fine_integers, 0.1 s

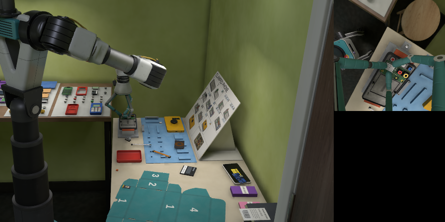R 520 -66 823, 1 0 -100, 65 -76 1, 16, tips 0 -12 166, 14 6 167, -15 7 167. Base. Camera -912 -1261 1677, 77 50 -39, 56 -82 4
52026,-6603,82274,29418,10868,118,1618,0,-1208,16556,1380,631,16708,-1466,693,16695,0,0,0

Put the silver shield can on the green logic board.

52029,-6613,82226,29415,10867,115,1839,0,-1659,16706,1429,831,16658,-1466,843,16645,1,8,0
